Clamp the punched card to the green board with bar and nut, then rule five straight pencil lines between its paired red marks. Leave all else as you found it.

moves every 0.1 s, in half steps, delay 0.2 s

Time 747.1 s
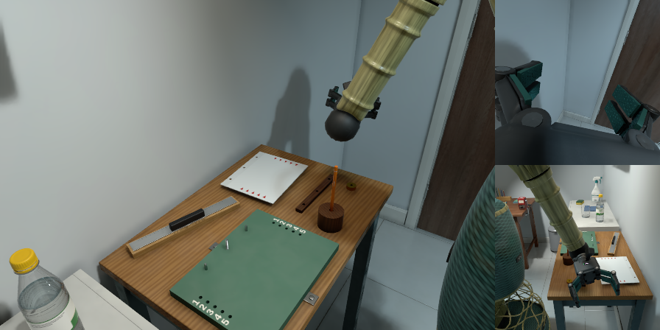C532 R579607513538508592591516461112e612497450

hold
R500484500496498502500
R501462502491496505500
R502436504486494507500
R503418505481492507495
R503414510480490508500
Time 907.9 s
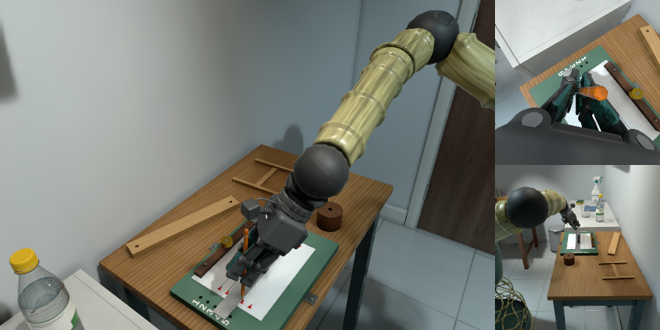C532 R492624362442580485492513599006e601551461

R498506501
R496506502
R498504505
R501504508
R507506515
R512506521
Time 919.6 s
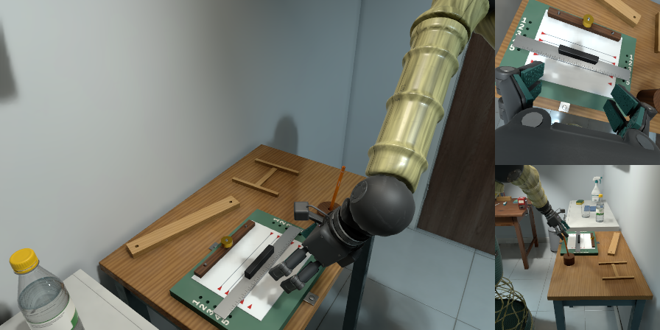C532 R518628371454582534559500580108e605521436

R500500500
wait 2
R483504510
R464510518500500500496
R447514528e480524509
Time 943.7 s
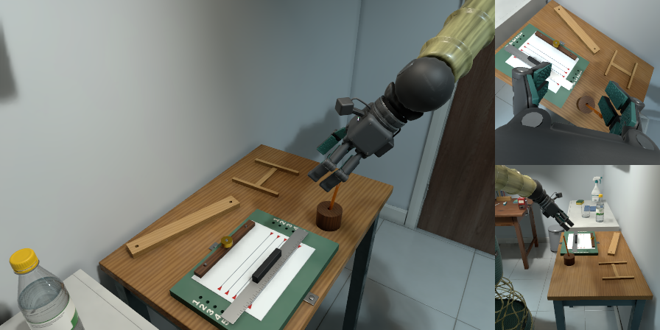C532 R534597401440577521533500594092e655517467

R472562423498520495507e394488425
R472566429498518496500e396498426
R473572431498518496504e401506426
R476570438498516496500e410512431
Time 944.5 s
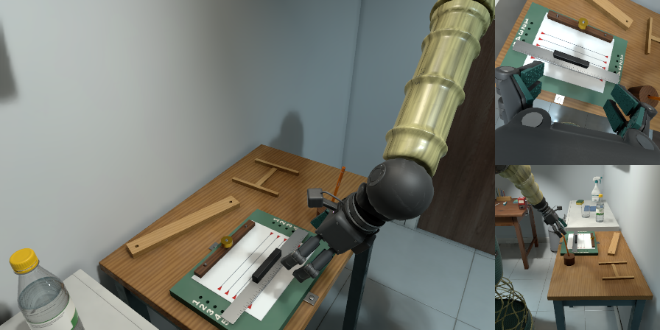C532 R522624371453582533557500582108e613515436

hold
R500500500
hold
hold
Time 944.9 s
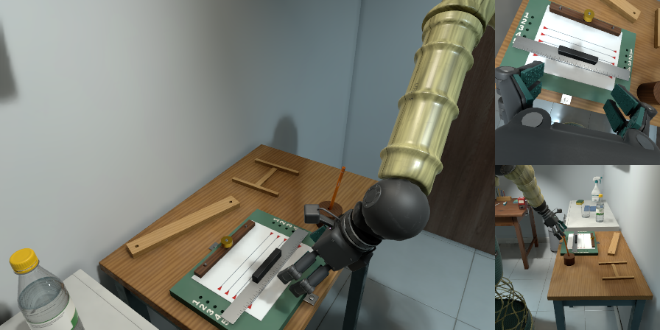C532 R521628369453582534559500580108e607517431

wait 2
R493504503494500492500
R485508507488500483497
R478512510483500477500
R476512511479500472500e483556554
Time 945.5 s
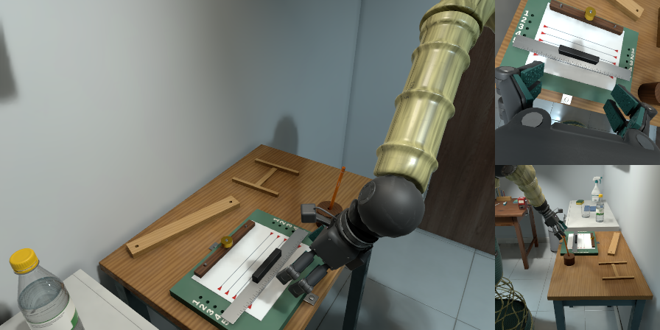C532 R520628369457584532559500581108e607518433

R476514511478498470500e479564556
R475514513478498470500e476566548
R474514512479500472500e474564540
R474514510479500472500e473564532
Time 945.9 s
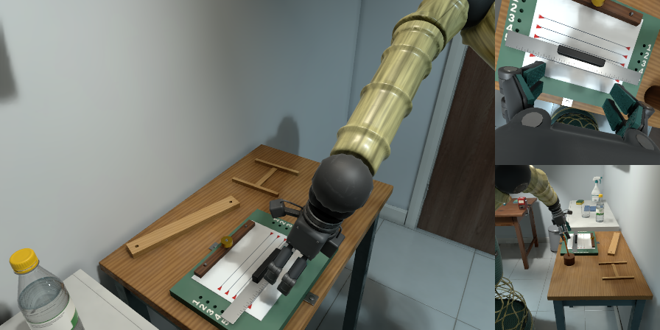C532 R515631372475595518559500581105e603528443

R476514511481500473497e472562526
R479516512483500477500
R481522511490500487500
R481526511496500495500
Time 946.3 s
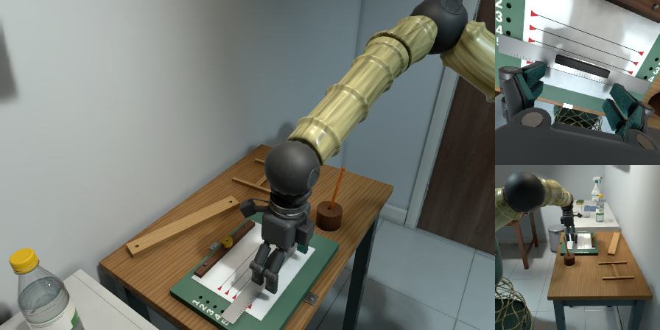C532 R510634374496600503559500581103e597542450

R490516507
R496506502
hold
hold
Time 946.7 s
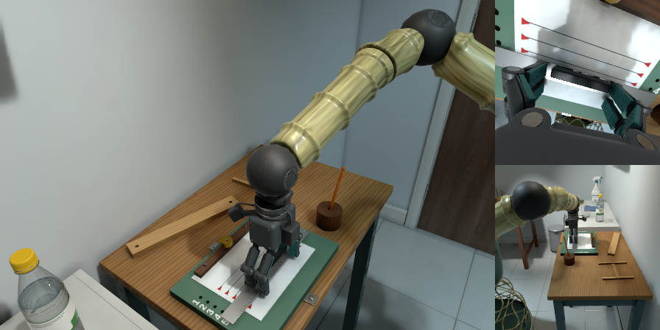C532 R507638376500600500559500581102e594549452

hold
R500498500500500500460
R500498500500500500460
R500500500500500500460
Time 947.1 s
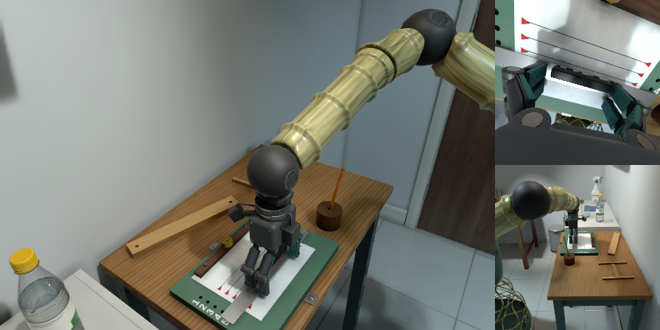C532 R507638376500600500559500581102e594549452

R499502498500500500460
R499502498500500500490
R499502498500500500490
R499502498500500500490
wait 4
R499486498
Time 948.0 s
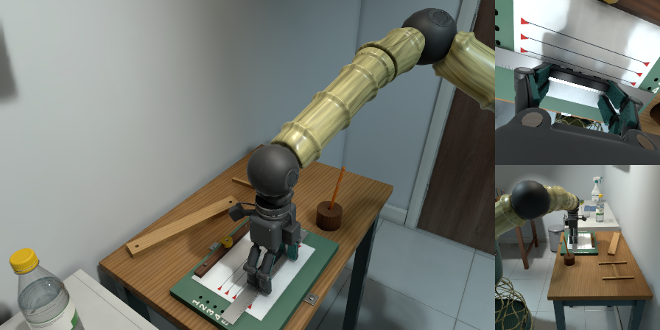C532 R507638376500600501559500581089e594548452

R499470498
R499456498e509488500
R498454501500504500500
R486458513500528500500
R473464523500552500500
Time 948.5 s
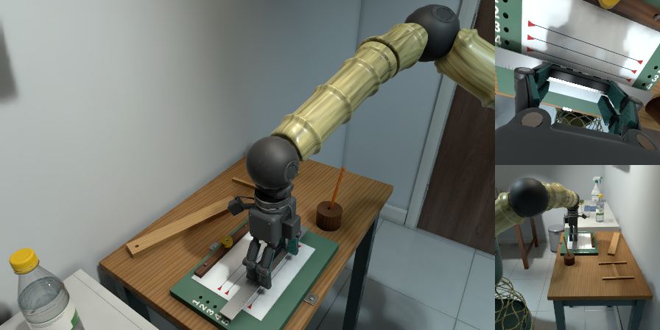C532 R507633376500600501559500581089e595546451

R467472528500570500500e504472480
R464478532501580502500e501474478
R463482534503584501500e499474474
R462484533502584499500
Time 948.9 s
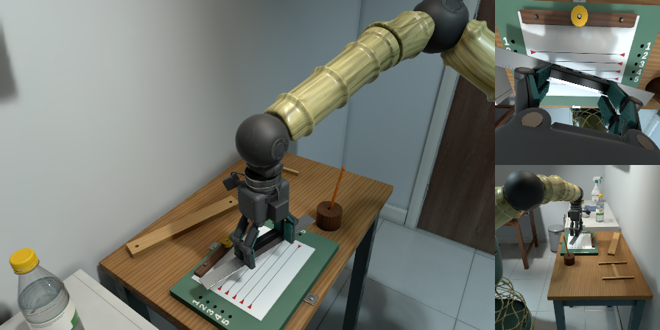C532 R502625380500600500583500556089e597541449

R459486536500584500500
R457488537501584502500e493480470
R456490539503584501500e491486471
R456492539503584501500e488488468
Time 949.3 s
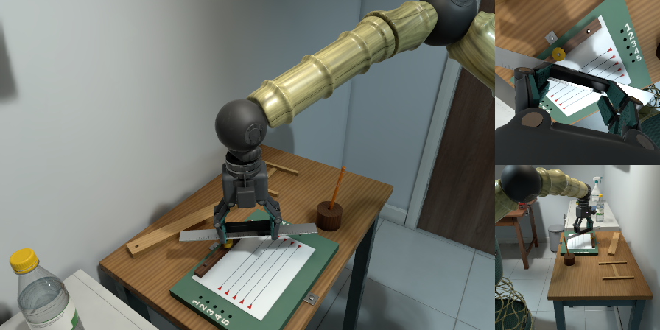C532 R494622388501600500600499496089e596535442

R456494538501584502500
R456496539501584502500
R456498539500584500500
R454498538502584499500e476506467
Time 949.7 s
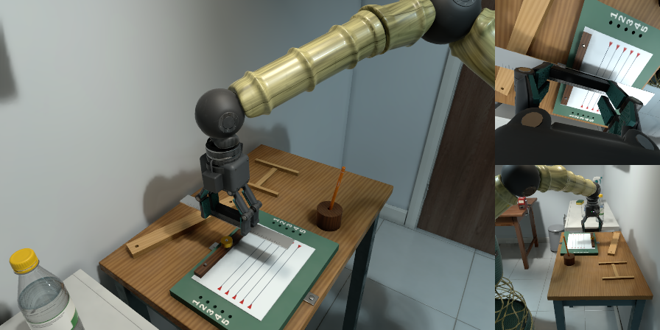C532 R484620396500600500578500437089e594533436

R456500538503584501500
R456502539503584501500
R456502539501584502500
R456506538500584500500e469522470
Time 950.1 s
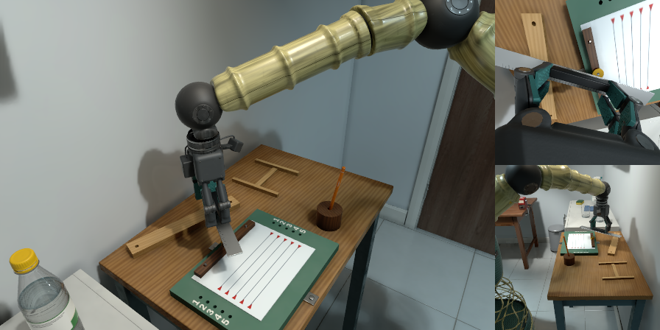C532 R475620405500600500525500403089e588534428

R457508537500584500500e468528473
R457510537502584499500e468532473
R456514538503582501500
R453518541503576501500
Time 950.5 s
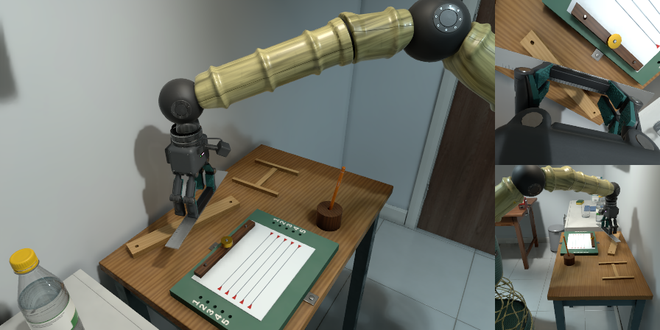C532 R465621414500600500462500407089e582538421

R455528540501550502500
R459532536501522502500
R477534521
R492532506
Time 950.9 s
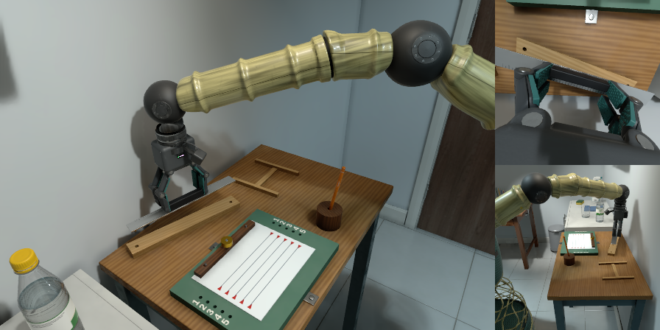C532 R455625422500600500421500439089e573549416

R502518499
hold
hold
hold
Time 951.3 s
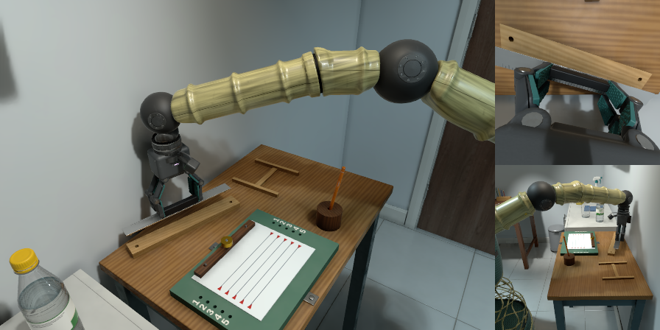C532 R452632425500600501419500441089e570555416

R499500498
hold
hold
hold
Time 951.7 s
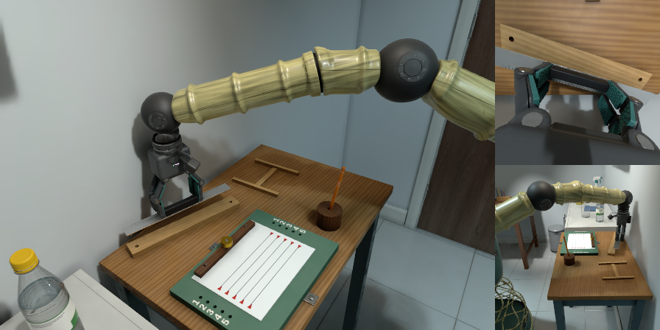C532 R452632425500600500419500441089e571555416

R511506486
R522514475
R520516476
R513514485
R506510493
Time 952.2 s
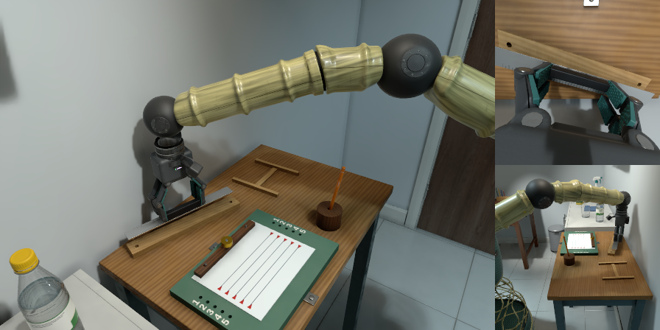C532 R454633422500600501419500441089e572552416

hold
hold
hold
hold
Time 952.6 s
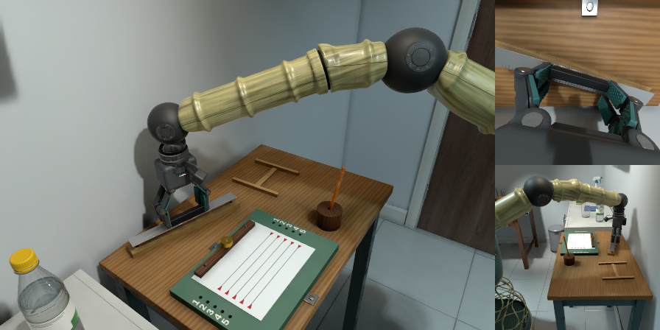C532 R456636420500600500420500441089e573550416

R500502500
R500504500
R500506500
R500508500
R500510500
R500510500
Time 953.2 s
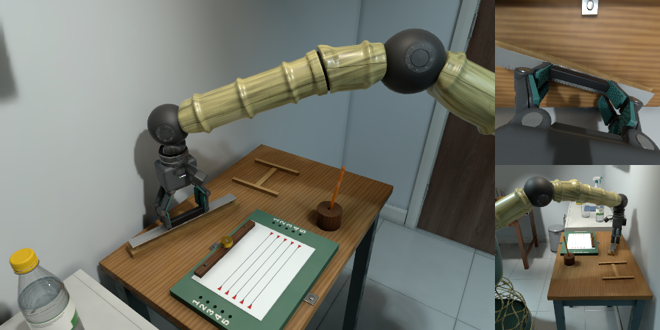C532 R456637420500600500420500441089e573551416

R500510500e499510507
R502508499
hold
R500504500
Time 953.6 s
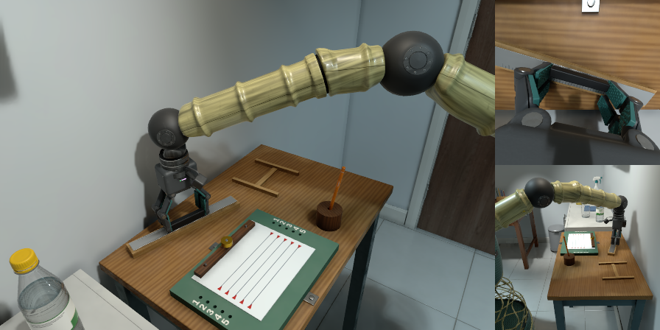C532 R456639420500600501420500441089e572552417

hold
hold
R500500500
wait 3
R500500500500500500515
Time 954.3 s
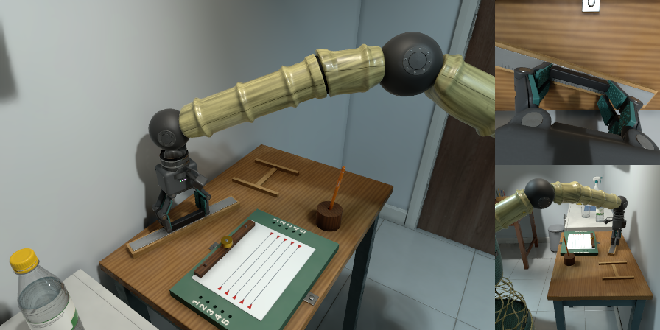C532 R456639420499600500420500441089e572552417

hold
hold
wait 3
R500494500
R500482500
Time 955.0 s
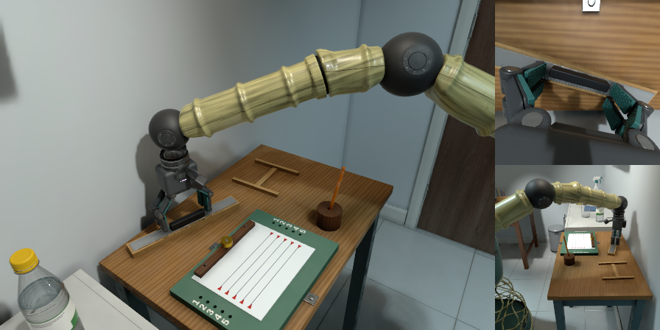C532 R456639420500600500420500441104e572552417

R501466497
R501454497
R506448493
R524446480
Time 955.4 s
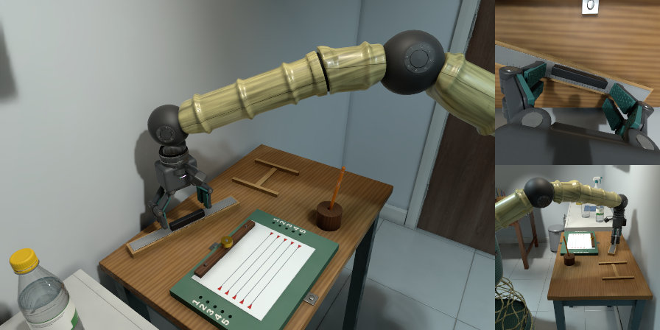C532 R456636420500600500420500441104e573551417

R543442465499500498503
R559438451e550420493
R567442444e555416491
R571446437e560418486
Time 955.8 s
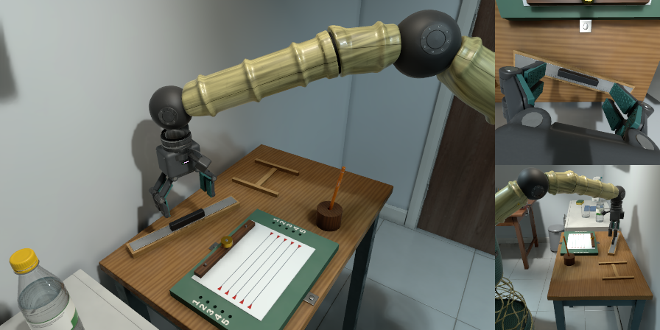C532 R461624416500600500420500441106e578540415

R572448437e560422482
R576454435e559426480
R576460435499500498504e561432479
R577466432e560438477
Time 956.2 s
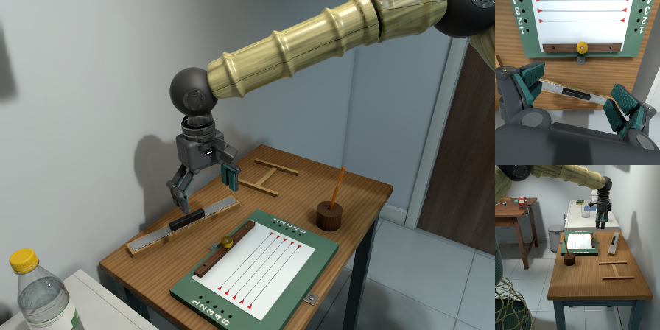C532 R476612403499600500420500441107e591522412

R577470432e557442476
R574476436e554450478
R565484444e546460481
R550492455499500498500e535472484
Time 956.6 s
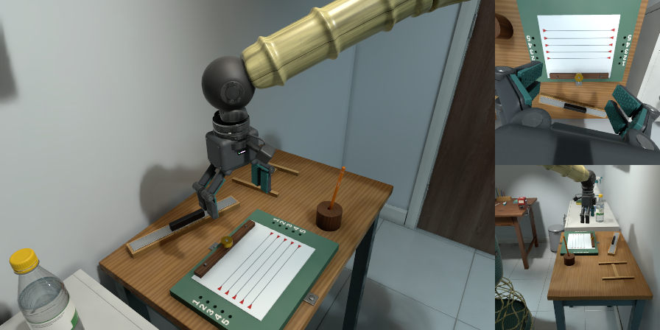C532 R492605389499600500420500440111e604508407

R534496469e522482490
R518500485
hold
hold
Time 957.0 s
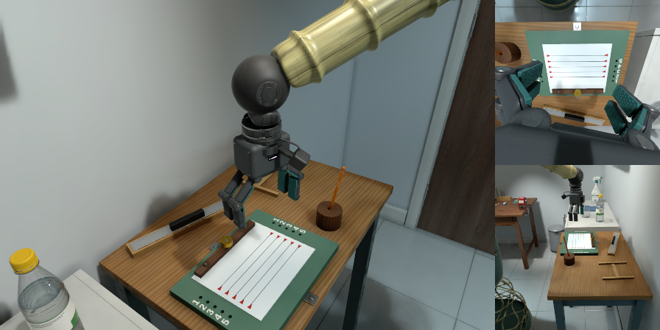C532 R503602379500600501420500441111e612501403

hold
hold
hold
hold
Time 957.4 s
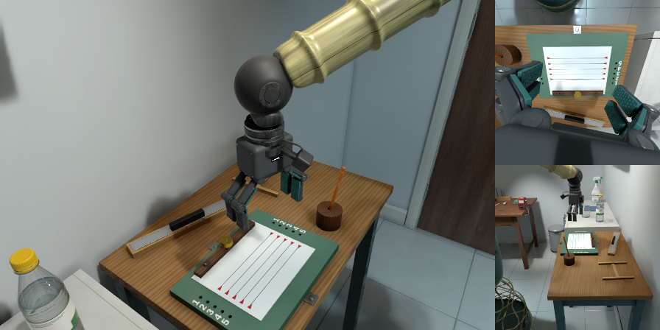C532 R504602379500600500420500441111e613501403

hold
hold
hold
hold
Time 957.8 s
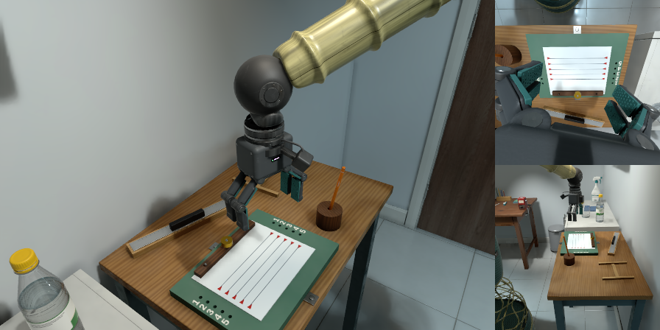C532 R504602379500600500420500441111e613501403

hold
hold
hold
hold
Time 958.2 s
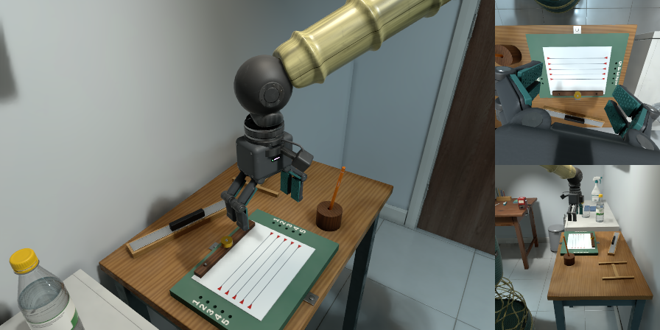C532 R504602379500600500420500441111e612501403

done
